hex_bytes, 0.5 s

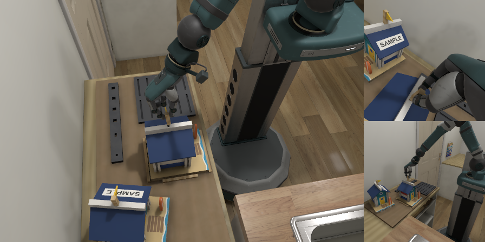R -37 626 440, 20 96 -18, -97 16 -19, 0, tips 15 36 124, 16 59 126, 6 44 68. Base. Camera 1741, 0 83 56, 100 -1 0

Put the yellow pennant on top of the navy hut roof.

7E181485177586E83BFF0800800800800800800800800800800800800
